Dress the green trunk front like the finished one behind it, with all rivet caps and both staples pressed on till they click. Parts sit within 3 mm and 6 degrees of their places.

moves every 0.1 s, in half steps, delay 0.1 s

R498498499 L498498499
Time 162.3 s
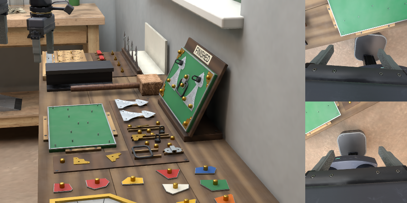C519 R400566551500600500487500401110e333500511 L412592636500600500487500401110e346501661

B502504500
B508513500
R499500502 B516526500
B524538500
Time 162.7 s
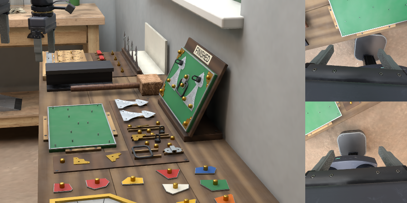C519 R403566555500600500487500401110e337500516 L415592639500600500487500401110e350501666

B529547500
R501500505 L501502505 B531551500
B532551500
B530549500
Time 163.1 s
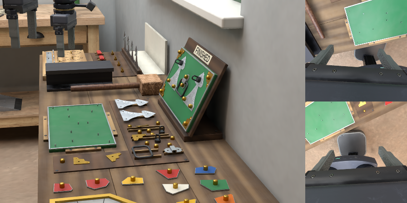C519 R418566574500600500487500401110e352500534 L431592659500600500487500401110e365501684

B525540500
B518529500
B510516500
hold
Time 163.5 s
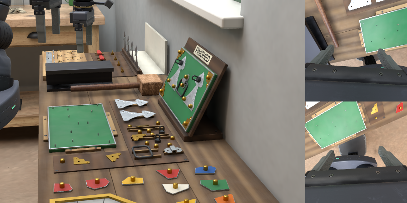C519 R428566586500600500487500401110e361500546 L441593671500600500487500401110e374501696

hold
hold
hold
hold
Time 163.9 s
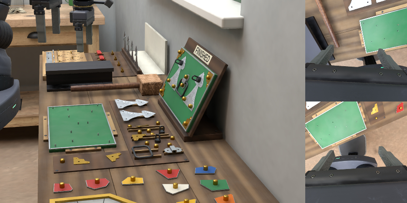C519 R428566586500600500487500401110e361500546 L440592671500600500487500401110e374501696

hold
hold
R513514501500500500460 L496498519
R531534503500498500460 L495496544
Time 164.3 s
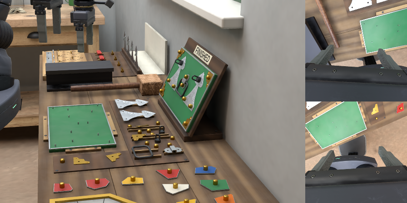C519 R429567586500600500487500401110e362500546 L440592672500600500487500401110e374501696

R552554503500496500460 L493494573
R563566503500494500460 L491492588
R571574503500490500460 L489492599
R572576504501488498500 L490492601
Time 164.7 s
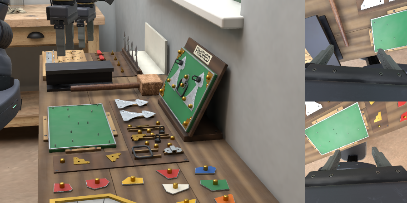C519 R442580587499600500492500400070e376502550 L439591689500600500487500401110e368501698

R575578503501486498500 L488492605
R577576504499484497500 L489492603
R577578504499482497500 L490492601
R574576505501482498500 L490492594
